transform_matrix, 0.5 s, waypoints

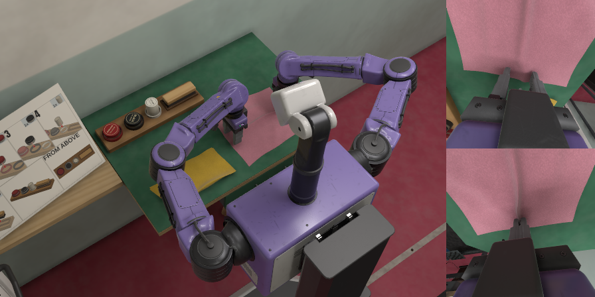R 487 -324 834, 0 -1 -100, 100 -1 0, 2. L 488 -109 843, 1 1 -100, -100 1 -1, 44. Base. Camera -415 518 2368, 47 -31 -82, -57 -82 -2
right matrix: 0.010 1.000 0.000 0.487 1.000 -0.010 -0.007 -0.324 -0.007 0.001 -1.000 0.834; gripper: 0.002
left matrix: -0.012 -1.000 0.007 0.488 -1.000 0.012 0.009 -0.109 -0.009 -0.007 -1.000 0.843; gripper: 0.044
base: 0.000 0.000 0.000

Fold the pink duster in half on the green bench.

right matrix: 0.011 1.000 0.001 0.487 1.000 -0.011 -0.004 -0.324 -0.004 0.001 -1.000 0.829; gripper: 0.003
left matrix: -0.012 -1.000 -0.004 0.490 -1.000 0.012 0.002 -0.105 -0.002 0.004 -1.000 0.835; gripper: 0.060
